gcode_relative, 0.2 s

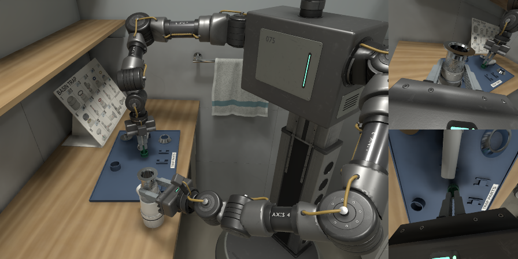R 462 -369 64, 0 0 -100, -97 25 0, 7. L 583 -66 148, 37 -92 -14, -93 -38 1, 47. Base. Camera 815 502 729, -48 -69 -54, -81 58 -2

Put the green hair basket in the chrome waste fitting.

T1 G91 G1 X8.0 Y18.1 Z28.2 A0.0 B0.0 C2.8 S4.5
T2 G91 G1 X0.0 Y0.0 Z0.0 A0.0 B0.0 C0.0 S37.7
